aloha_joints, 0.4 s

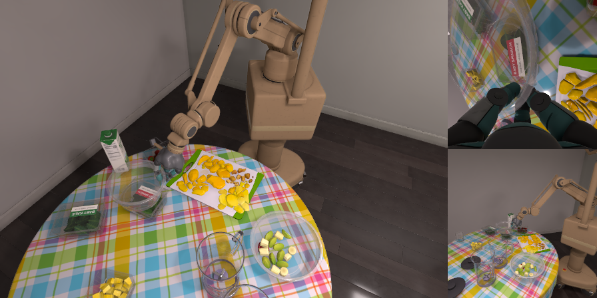R joints -50 63 141 -7 59 -154, 531 553 137, 41 32 -85, -79 -34 -51, 1, tips 0 -15 121, 7 4 119, -8 5 119. Torso joints 104. Camera 314 1136 876, -1 -70 -71, -100 1 0
[-0.866, 1.104, 2.463, -0.125, 1.038, -2.682, 0.01, 0.000, -0.015, 0.121, 0.007, 0.004, 0.119, -0.008, 0.005, 0.119, 0.104]

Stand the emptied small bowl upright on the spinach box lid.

[-0.864, 1.111, 2.461, -0.122, 1.042, -2.683, 0.02, 0.000, -0.017, 0.120, 0.009, 0.005, 0.120, -0.009, 0.006, 0.120, 0.104]
